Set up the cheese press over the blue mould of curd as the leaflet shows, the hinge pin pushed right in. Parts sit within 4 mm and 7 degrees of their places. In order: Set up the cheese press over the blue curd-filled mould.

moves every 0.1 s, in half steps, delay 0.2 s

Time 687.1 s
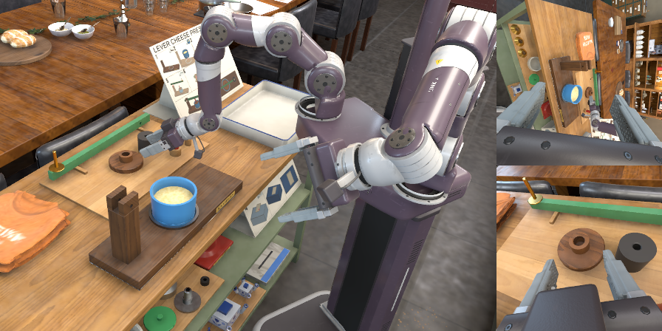C536 R442716564417556507509500600068e494614559 L523624408427559534465425555094e599567443

R476514502
R462526504
R450534503500502498500
R446532504
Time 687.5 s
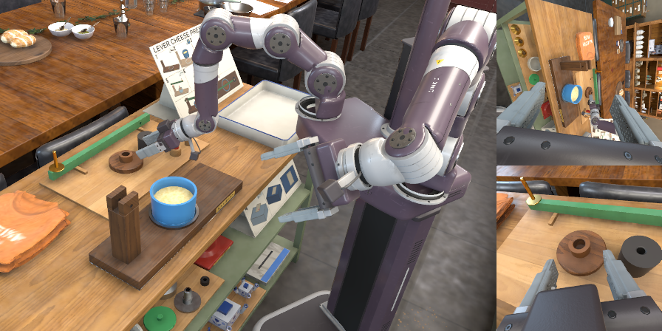C536 R436719564417556508509500600068e492618559 L523624408427559534465425555094e598567443

R452528503
R464518503
R476512504
R490504501
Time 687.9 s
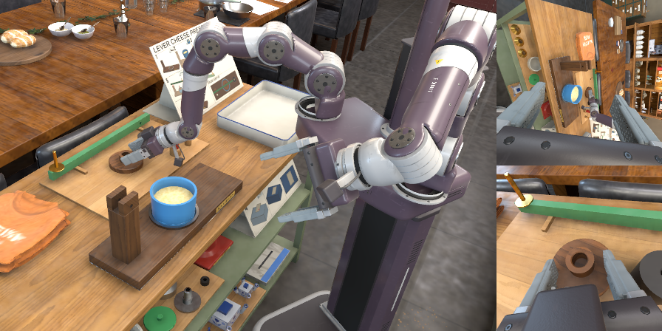C536 R425726565418557508510500599068e489625558 L523624408427559534465425555094e599567444

hold
R502498500
R502498500500500500460
R502498500500500500460
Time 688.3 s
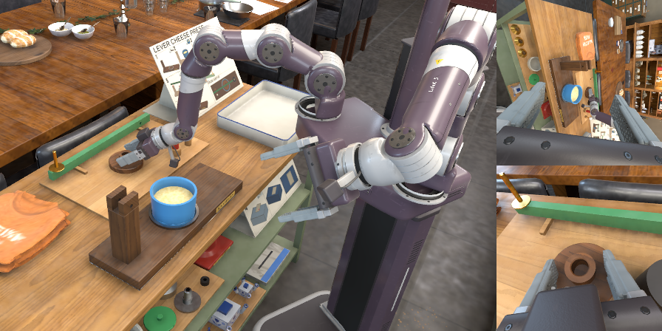C536 R424727566418557508510500599068e489626559 L523624408427559534465425555094e599567444

R502498500500500500460
R502498500500500500490
R502498500500500500490
R502498500500500502490
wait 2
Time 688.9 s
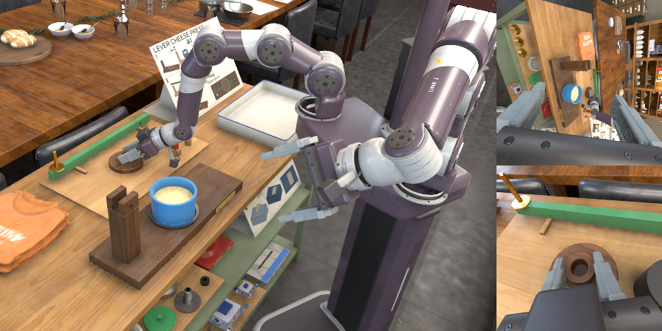C536 R424727566418557508510500599041e489626559 L523624408427559534465425555094e599567443

hold
R502500500500500500500
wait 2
R502480500
R506462497
R514444486500496500500
R526436468500492500500
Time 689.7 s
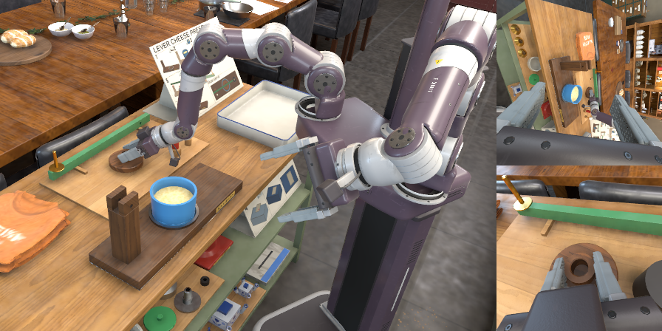C536 R424723565418557508510500599041e490623558 L523624408427559534465425555094e599567443

R539434448500490502500
R549438434500486502500
R554438427500484502500
R554438427500482502500
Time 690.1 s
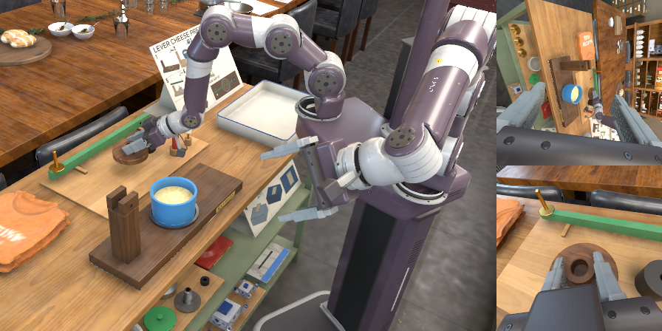C536 R432710555418557502502500600041e494609553 L523624408427559534465425555094e599567444

R557442425500480500500
R557446423500480500500
R561456418498478502500e528458457 Le500502498
R562466414498476502500
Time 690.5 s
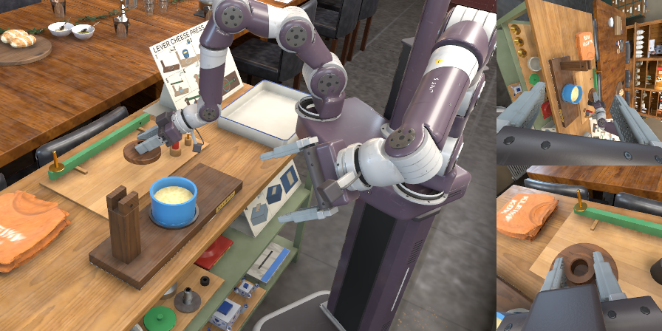C536 R444697538418557491489499599041e503596544 L523624408427559534465425555094e599567443

R564480412498474502500
R566492411500472500500
R566504413500472500500
R563514420498472500500
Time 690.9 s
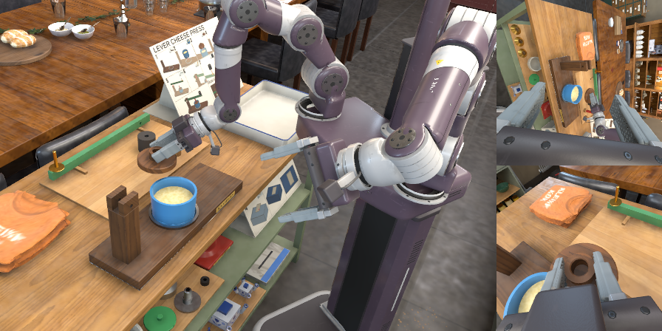C536 R457693519421556476471499596041e508591533 L523624407427559534465425555094e599567444

R547518438498478500500
R532516459498486500500
R517508481
R507500495500496500500
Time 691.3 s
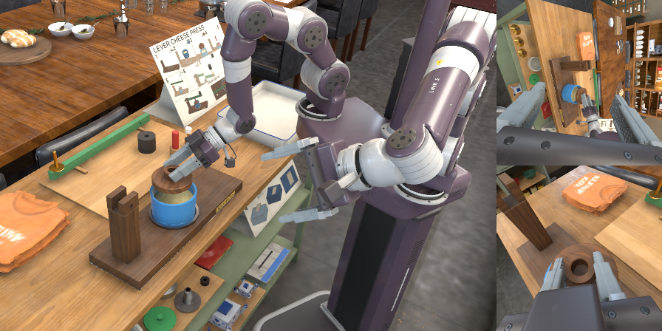C536 R468696504425556464456500590041e510595524 L524624407427559534465425555094e599567444

R502498502
hold
hold
hold
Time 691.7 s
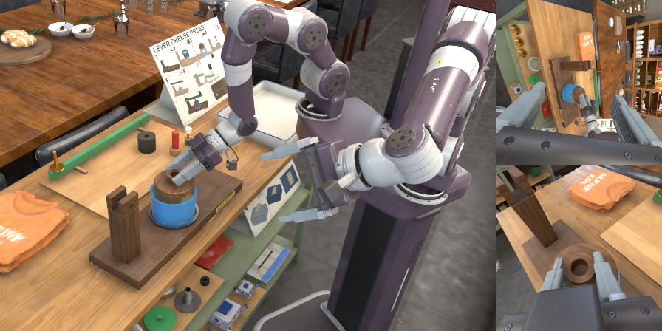C536 R468697504426556462455500589041e510595524 L524624407427559534465424555094e599567444

R500506498
R498514498
R498518500
R500518500
R502524502
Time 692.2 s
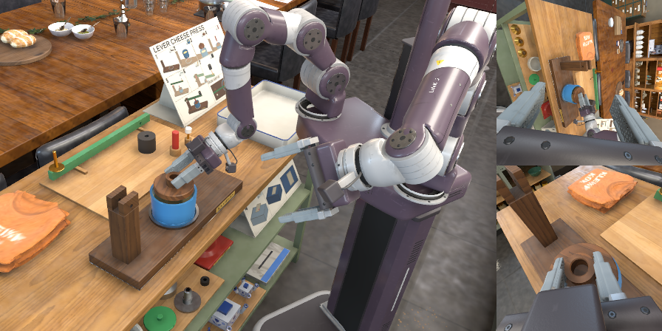C536 R468700503426556462455500589041e508598523 L524624407427559534465424555094e599567444

R502528502
R502526502
R502520502500500498500
R502510502
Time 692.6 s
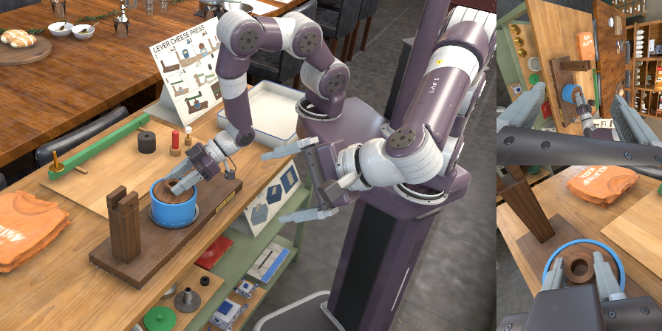C536 R468706503426556462455500589041e505604522 L524624407427559534465424555094e599567444

hold
hold
R500500502500500500517
hold
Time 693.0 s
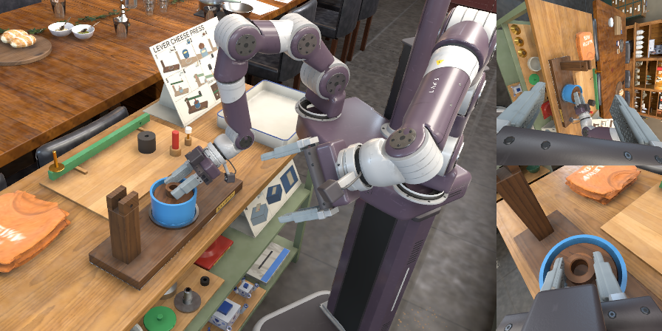C536 R468707503427556462455501589041e505606522 L524624407427559534465424555094e599567444

hold
hold
R509490505
R520478511
R532464526
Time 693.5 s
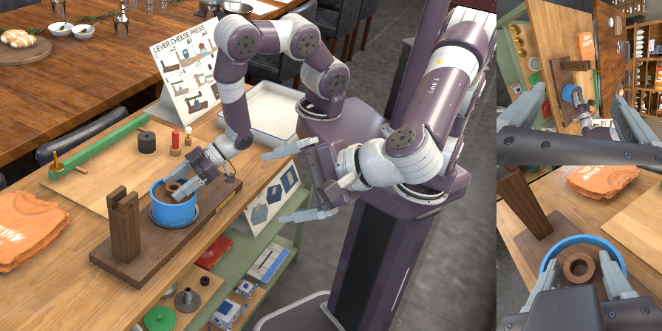C536 R468707503427557462455501589058e505605522 L523625407427559534465424555094e599567444

R543454546500502502500
R537462573500512500500
R515486601500528500500
R497510618500538500497e468522555
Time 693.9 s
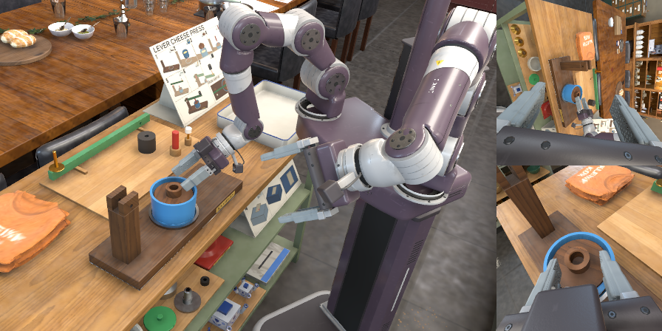C536 R476699511426556464456500590058e508598528 L524624407427559534465424555094e599567444

R490522623500540498500e463534566
R488528623502540498500e469536573
R488532623502540498500e473536575
R492532621502540498497
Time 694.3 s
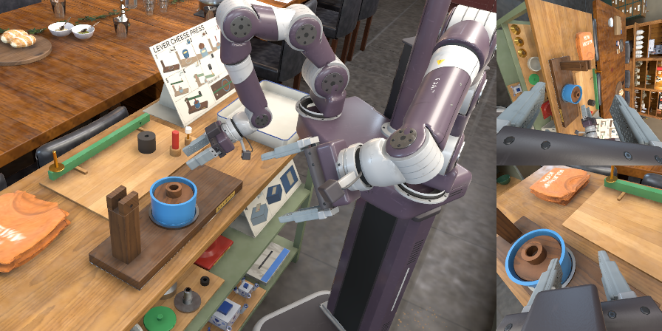C536 R476702536420557484481501598055e501603543 L523625407427559534465424555094e598567443

R492534621502540498500
R493534618502538498500
R493532616502536498500
R495528600500532498500
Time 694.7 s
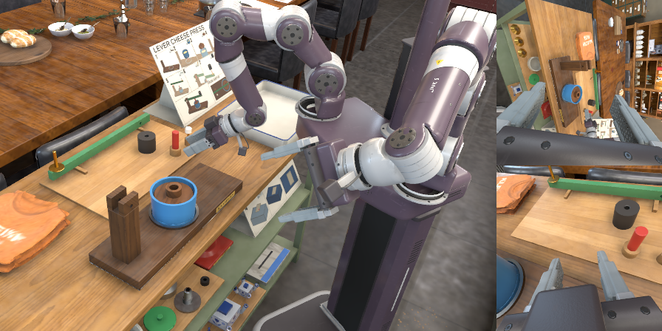C536 R474709562420559508510500599052e498610561 L524624408427559534465424555094e599567444

R498520571500522498500
R500510542502514498500
hold
R503498504500502500500
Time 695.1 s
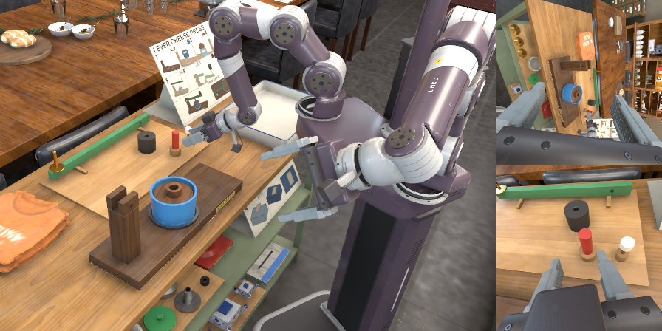C536 R472715580423560523529500596052e499613572 L523624408427559534465425555094e598567443

hold
hold
R485510506
R465522511
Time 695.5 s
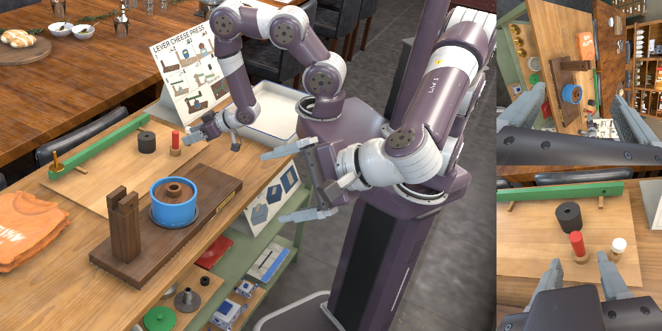C536 R472715581424560524530500595052e499613572 L523624408427559534465425555094e598567443

R446530516
R434534518
R446528516
R465518511
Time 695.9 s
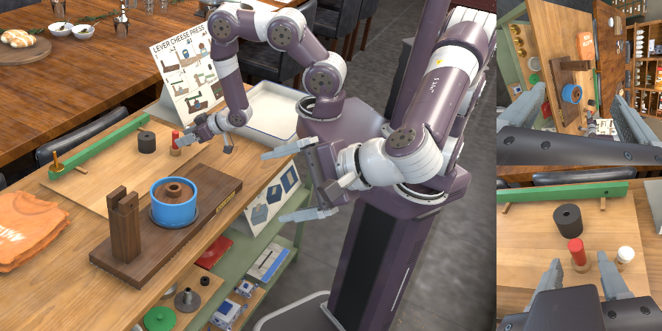C536 R463721584424560525530500595052e496618573 L523624408427559534465425555094e598567443

R485506506
hold
hold
R502498500500500500460
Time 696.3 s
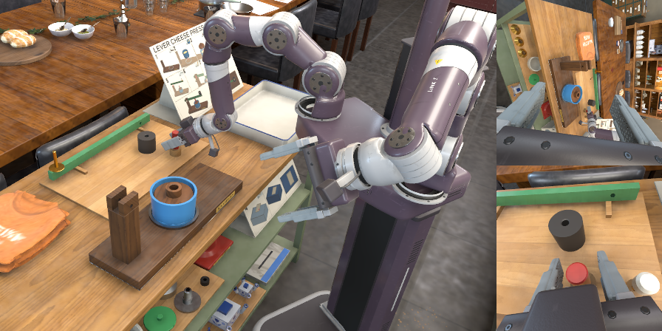C536 R456725587424560524530500595052e495620573 L523624408427559534465425555094e599567444

R502498500500500500460
R502498500500500500460
R502498500500500500490
R502498500500500500490
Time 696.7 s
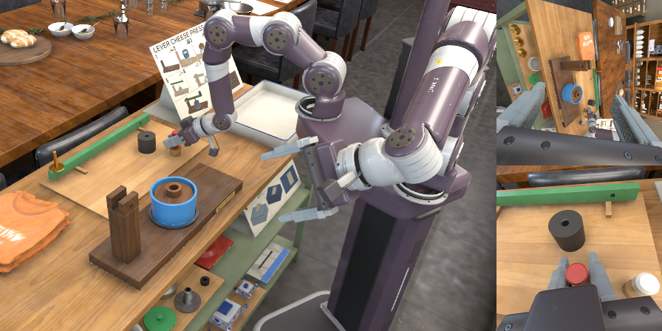C536 R456725586424560524530500595025e495620573 L523624408427559534465425555094e599567443

R502498500500500500490
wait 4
R502480500
R502462500
R503446495
R504438487500498502500
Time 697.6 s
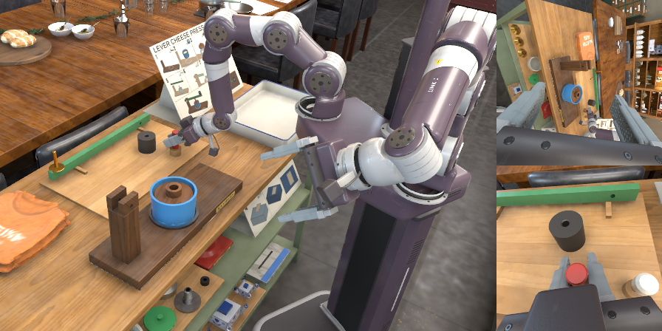C536 R456722586424560525530500595025e496616573 L523624408427559534465425555094e598567444

R507440454500490502500
R509448422500480500500
R510454405500474500500
R511458399498472500500
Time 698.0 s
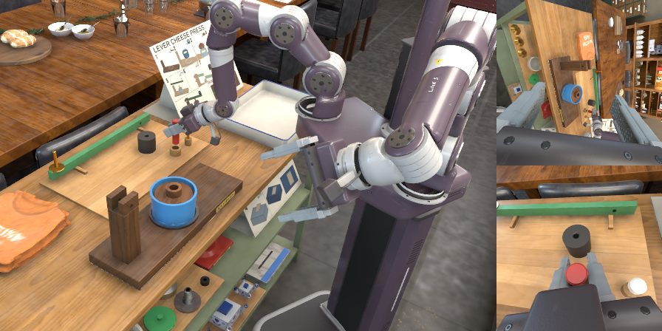C536 R457709579423560521525500597025e500604566 L523624408427559534465425555094e598567443

R511460397498472500500
R513462397500472502500
R513464395500470502500
R513466395498470500500
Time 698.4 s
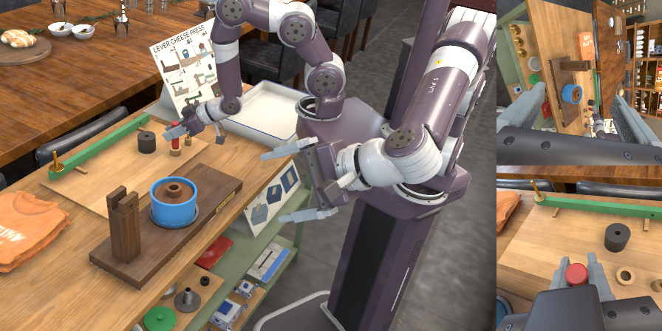C536 R458700557420560505506500600025e504595552 L523624408427559534465425555094e599567444

R513470395498470500500
R514472393498470500500
R514476391498468500500e518480447 Le500502500
R514482391500468500500
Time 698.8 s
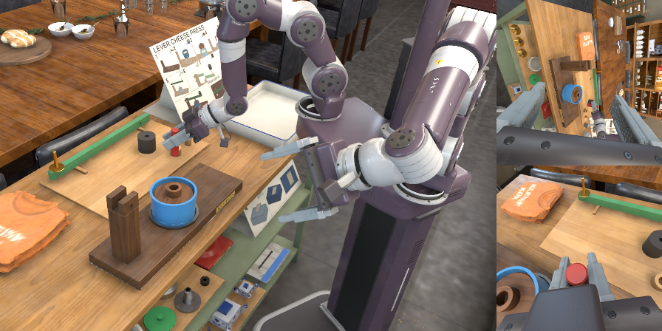C536 R460694537420560490487500599025e508590543 L523624408427559534465425555094e599567444

R514492393500470500500
R515498399498474500500
R513504423498480500500
R509506450498486500500
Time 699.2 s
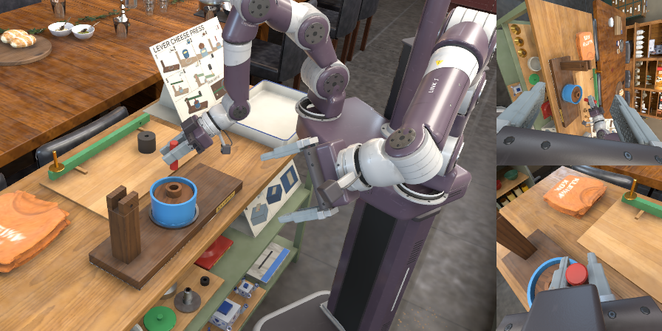C536 R462691513425560473465499594025e512587531 L523625407427559534465425555094e599567444

R504504475498492500500
hold
R502500502500498500500
hold
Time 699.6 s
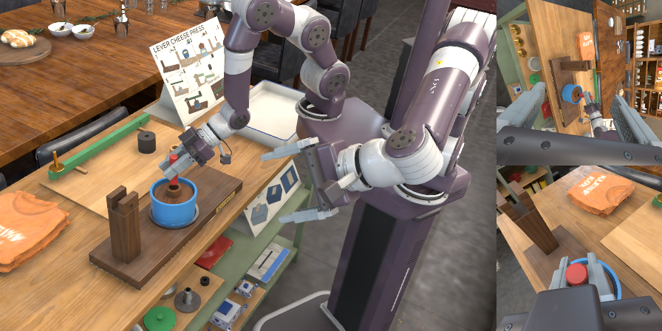C536 R464692501428559464455500590025e513589525 L524625407427559534465424555094e599567444

R500498502
hold
R500506502
R501516504502500498500
R501518504
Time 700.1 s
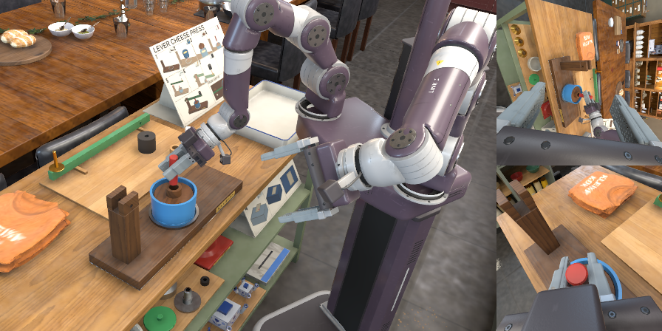C536 R464692501428559464455500589025e513589525 L524624407427559534465424555094e599567444

R503516504
R502518502
R502522502
R502520502
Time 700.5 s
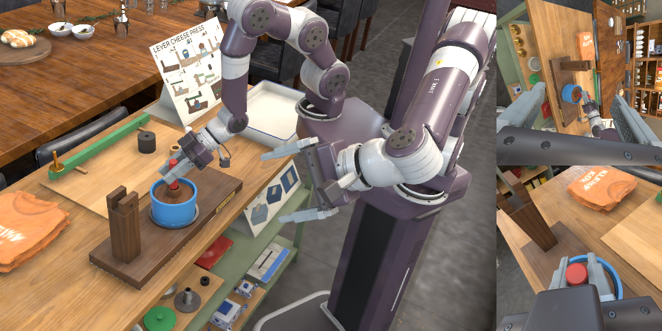C536 R464696501429560464455500589025e511592525 L523624407427559534465424555094e599567444

R500514502
R502508502
hold
hold
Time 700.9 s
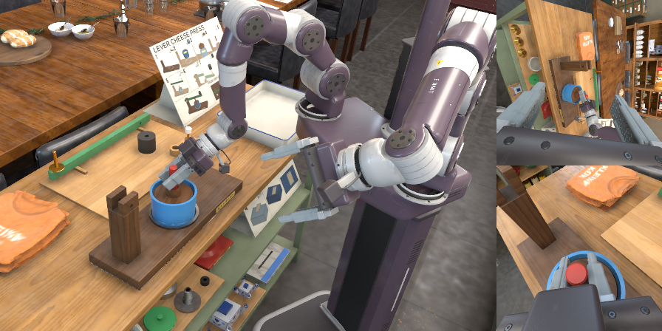C536 R464701501429560464455500589025e508596523 L523624407427559534465424555094e599567444

hold
R500498502500500500519
hold
hold
hold
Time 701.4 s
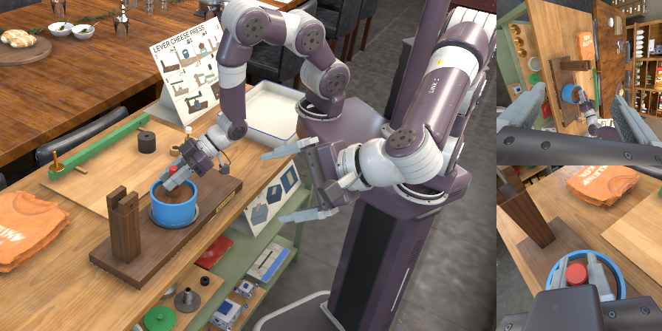C536 R464701501429560464455500589036e508596523 L524624407427559534465424555094e599567444

R502490502
R502474502
R501450504
R497426507
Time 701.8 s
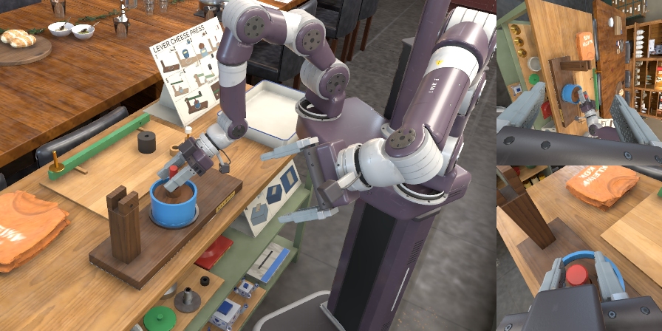C536 R464698501429560464455500589044e510594524 L523624407427559534465424555094e599567444

R489428520495510495500
R473450536483528484500
R459482551474544478500
R451510562470552474500
